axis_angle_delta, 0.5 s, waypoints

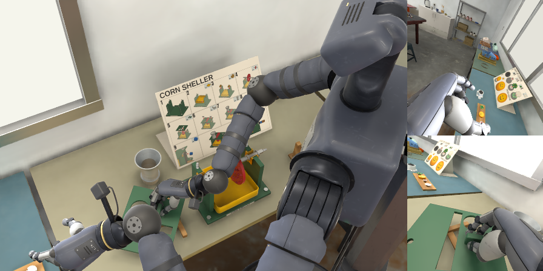R 487 115 881, 25 35 -90, 97 -1 26, 6, tips 14 36 124, 29 55 124, 5 59 126, -12 51 120, -27 55 110. L 538 440 1220, 83 -15 -53, -18 -98 0, 51, tips 15 -2 125, 15 -93 125, 6 -44 74, -10 -40 66, -22 -39 60. Base. Camera 65 708 2071, 27 -59 -76, -90 -43 1

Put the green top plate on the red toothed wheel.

right position: -0.3 -0.5 4.1; rotation: 0.06 0.01 1.00 10.9; gripper: 0.0; thumb: 0.9 4.0 -2.1; index: -1.0 -2.0 -1.1; middle: 0.0 -1.7 -0.9; ring: 0.1 -0.3 -0.1; little: 0.0 0.0 0.0
left position: -0.1 0.0 0.0; gripper: 5.1; thumb: 0.1 0.0 0.0; index: 0.0 0.1 0.0; middle: 0.0 0.0 0.0; ring: 0.0 0.0 0.0; little: 0.0 0.0 -0.1
